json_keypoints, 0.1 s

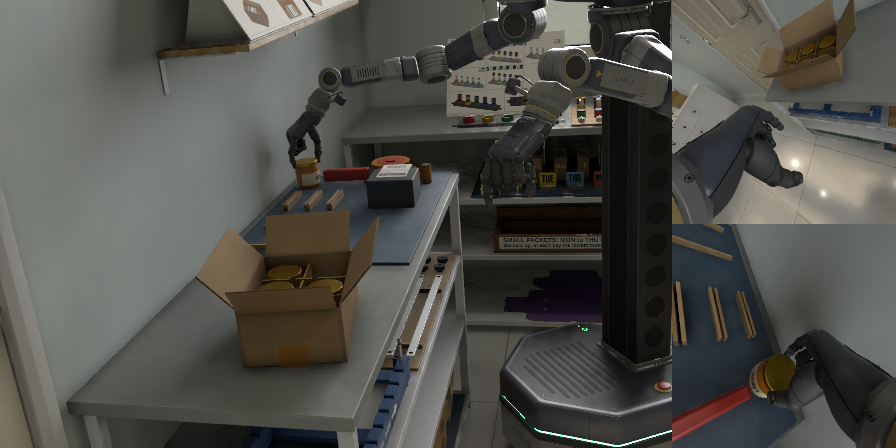R 647 -443 84, 0 0 -100, 97 23 0, 38, tips 15 10 125, 14 81 125, 6 45 63, -10 42 56, -22 41 51. L 499 497 210, 0 0 -100, -98 -22 0, 51, tips 15 -2 125, 15 -92 126, 6 -44 74, -10 -40 66, -21 -39 60. Base. Camera 1131 1729 668, -23 -91 -33, -95 28 -11
{"right": {"points": [647.0, -442.6, 204.0, 618.2, -449.2, 84.1, 675.1, -435.9, 84.0], "thumb": [15.0, 9.6, 124.6], "index": [14.2, 81.5, 125.4], "middle": [6.0, 44.6, 63.0], "ring": [-10.3, 41.9, 56.2], "little": [-21.7, 41.1, 51.3]}, "left": {"points": [498.8, 497.7, 329.7, 464.5, 489.3, 209.6, 534.1, 505.0, 209.8], "thumb": [15.2, -1.6, 124.7], "index": [15.2, -92.2, 125.6], "middle": [6.1, -43.6, 73.9], "ring": [-9.8, -40.5, 65.7], "little": [-21.2, -38.8, 59.8]}, "base": [0.0, 0.0, 0.000]}

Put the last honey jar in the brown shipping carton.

{"right": {"points": [647.1, -442.8, 219.2, 625.9, -447.7, 99.2, 668.0, -437.9, 99.2], "thumb": [17.2, 47.1, 116.4], "index": [18.9, 44.8, 115.6], "middle": [6.0, 44.3, 62.9], "ring": [-10.6, 42.2, 55.6], "little": [-21.3, 41.1, 51.2]}, "left": {"points": [498.9, 497.3, 329.9, 464.5, 488.9, 209.8, 534.3, 504.7, 210.0], "thumb": [15.2, -1.3, 124.6], "index": [15.2, -92.3, 125.6], "middle": [6.1, -43.3, 73.3], "ring": [-9.8, -40.6, 65.7], "little": [-20.6, -38.9, 59.3]}, "base": [0.1, 0.1, 0.000]}
